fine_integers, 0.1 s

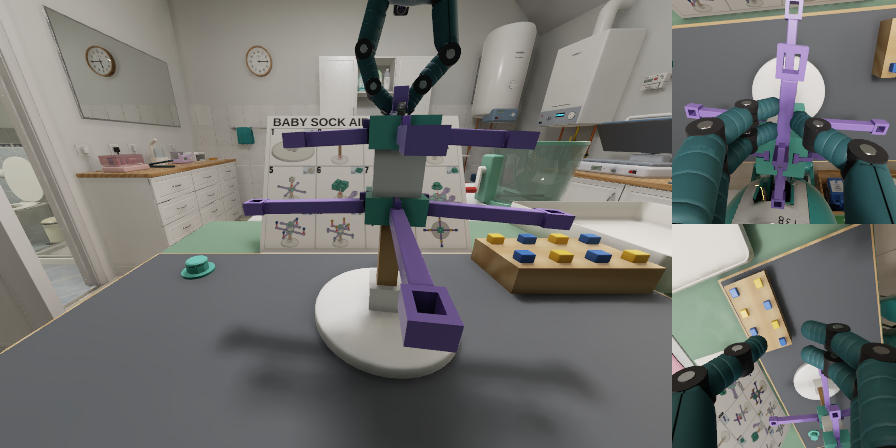R 434 -384 312, 0 -1 -100, -96 29 0, 27, tips 0 -23 145, 12 22 147, -12 22 146. L 482 -68 256, 2 6 -100, -12 -99 -6, 6, tips 0 13 145, 12 -10 146, -12 -11 146. Base. Head 0 20. Camera 201 0 211, 94 0 -34, 0 -100 0
43387,-38362,31226,18674,-25209,52,2722,0,-2250,14505,1152,2192,14657,-1151,2171,14627,48151,-6817,25604,-30747,1928,-179,588,0,1256,14472,1152,-990,14645,-1151,-1094,14623,0,0,0,-1,3515

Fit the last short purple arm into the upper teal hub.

43398,-38355,31208,18670,-25207,50,2700,0,-2260,14502,1151,2202,14652,-1151,2182,14622,47985,-6812,25288,-30768,1738,115,0,0,-949,13361,1152,842,13759,-1152,852,13673,-2,10,0,2,3515
